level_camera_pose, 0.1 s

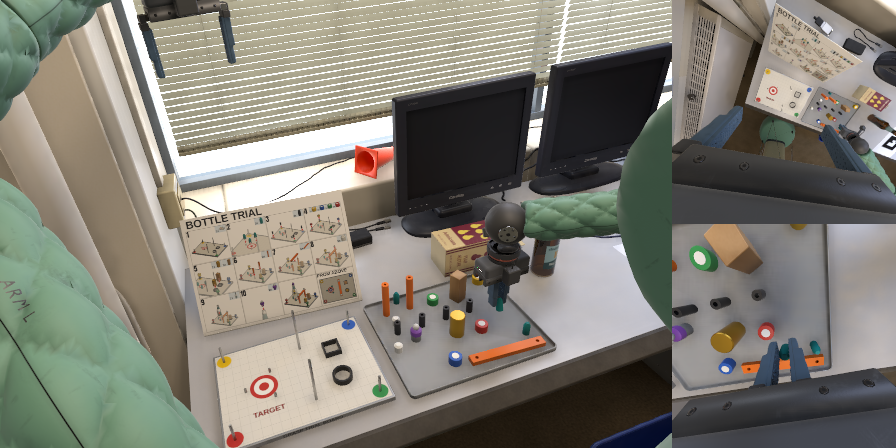R 302 758 811, 0 100 0, 94 0 33, 14. L -253 170 804, 0 100 0, 89 0 46, 110. Base. Camera 1585, -5 54 84, 100 10 0
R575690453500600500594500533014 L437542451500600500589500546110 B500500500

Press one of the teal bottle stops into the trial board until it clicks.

R563685449500600500594500533006 L437543451500600500589500546110
